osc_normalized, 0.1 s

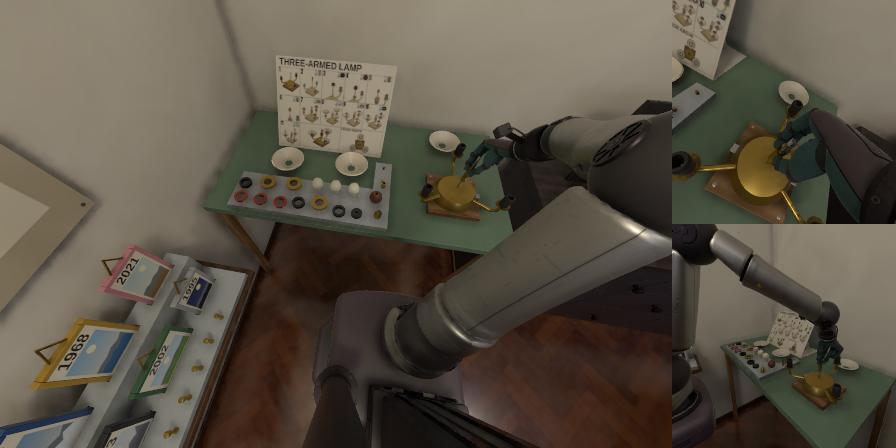R 542 -173 922, -6 23 -97, 100 1 -6, 8, tips 16 33 124, 24 57 125, 6 56 126, -10 42 58, -22 41 52. Base. Camera 8 162 1427, 49 7 -87, 14 -99 0

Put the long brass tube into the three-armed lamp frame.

[-0.003, -0.005, -0.046, 0.012, 0.003, -0.003, 1.00, 0.000, 0.000, 0.000, 0.000, 0.000, 0.000, 0.000, 0.000, 0.000, 0.000, 0.000, 0.000, 0.000, 0.000, 0.000, 0.000, 0.000, 0.000]
